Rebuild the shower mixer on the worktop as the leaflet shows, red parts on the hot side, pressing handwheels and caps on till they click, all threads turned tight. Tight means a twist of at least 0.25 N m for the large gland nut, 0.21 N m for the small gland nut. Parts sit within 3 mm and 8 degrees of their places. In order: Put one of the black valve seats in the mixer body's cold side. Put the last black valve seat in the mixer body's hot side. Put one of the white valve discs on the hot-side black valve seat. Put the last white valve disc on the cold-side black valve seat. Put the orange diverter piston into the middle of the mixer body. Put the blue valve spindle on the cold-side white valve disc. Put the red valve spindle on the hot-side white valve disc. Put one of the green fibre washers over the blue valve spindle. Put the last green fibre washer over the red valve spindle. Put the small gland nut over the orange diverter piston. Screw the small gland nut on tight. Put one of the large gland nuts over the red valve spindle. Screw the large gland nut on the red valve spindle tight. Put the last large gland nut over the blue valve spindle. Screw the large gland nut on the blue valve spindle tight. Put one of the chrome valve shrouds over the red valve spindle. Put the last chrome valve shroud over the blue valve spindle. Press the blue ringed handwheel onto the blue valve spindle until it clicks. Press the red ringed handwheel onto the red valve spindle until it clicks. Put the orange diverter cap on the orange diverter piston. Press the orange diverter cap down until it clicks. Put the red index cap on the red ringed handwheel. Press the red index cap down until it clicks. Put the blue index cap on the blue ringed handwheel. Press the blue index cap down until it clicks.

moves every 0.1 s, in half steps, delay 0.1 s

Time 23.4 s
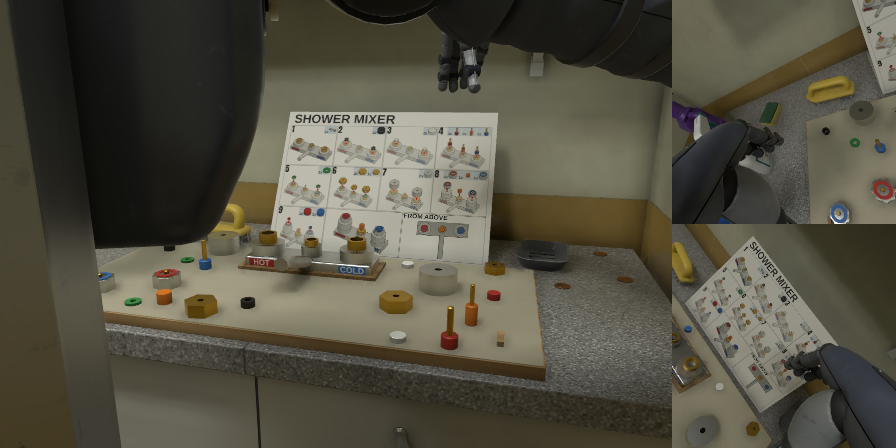C515 R546500453501600500488500599096t515488623i521606624m504606625r487607622l472604602e589493372 L416512457500600500512500401096t515512623i521394624m504394625r487393622l472396602e346485405

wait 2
Re497502499 Le499498498
R500502500 L500502500
Re495502498 Le497490497
Re494500494 Le496484495
Re493496492 Le498482494
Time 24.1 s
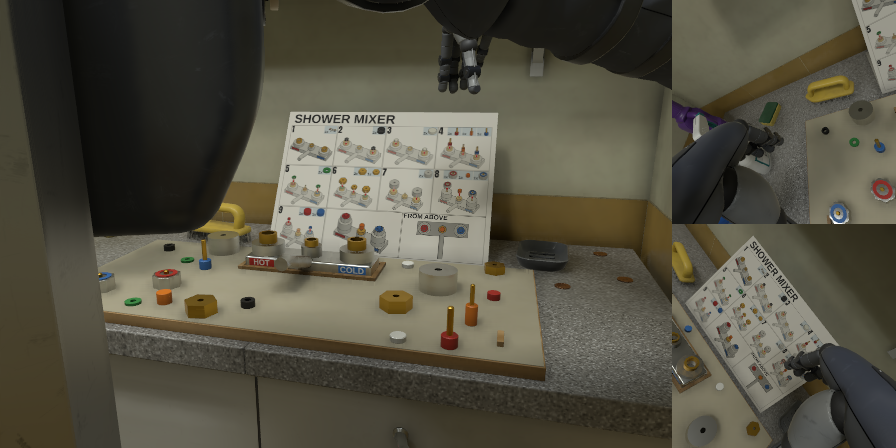C515 R546501453500600500488500599096t515488623i521606624m504606625r487607622l472604602e589493372 L417512457500600500512500401096t515512623i521394624m504394625r487393622l472396602e346484404

Re492496490 Le497484492
Re490496491 Le497482492
Re490492489 Le497480492
Re491490486 Le497480492
Re491488486 Le497478492
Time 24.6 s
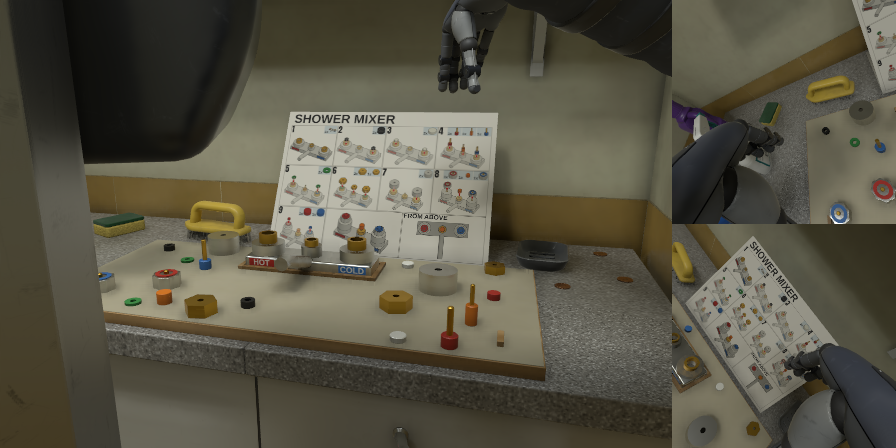C515 R546500453500600500488500599096t515488623i521606624m504606625r487607622l472604602e586492369 L417512457500600500512500401096t515512623i521394624m504394625r487393622l472396602e345479403

Re491486486 Le497478492
Re491486486 Le500480494
Re491486486 Le500482494
Re494486489 Le500484494
Re495488491 L500498500e501486496
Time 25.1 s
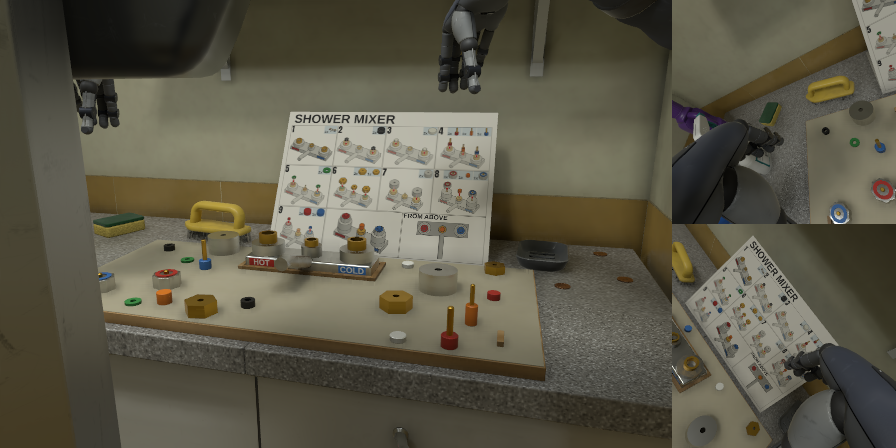C515 R546500453500600500488500599096t515488623i521606624m504606625r487607622l472604602e584488366 L417512457500600500512500401096t515512623i521394624m504394625r487393622l472396602e345473401

R500498500e496492493 Le499490496
Re497494497
hold
hold
R485500499
